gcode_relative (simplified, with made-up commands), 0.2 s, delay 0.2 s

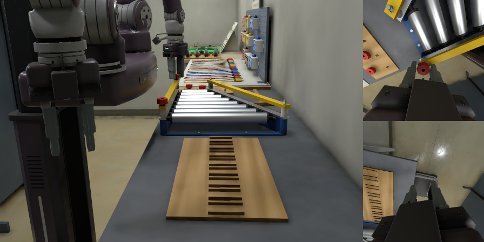R 101 -444 148, 0 0 -100, -92 -40 0, 40. L 165 445 109, 0 0 -100, -59 -81 0, 37. Base. Camera 315 -929 325, -9 95 -28, 100 9 -3

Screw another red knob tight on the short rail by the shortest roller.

T2 G91 G1 X0.8 Y0.4 Z0.3 A0.0 B0.0 C23.6 S36.7
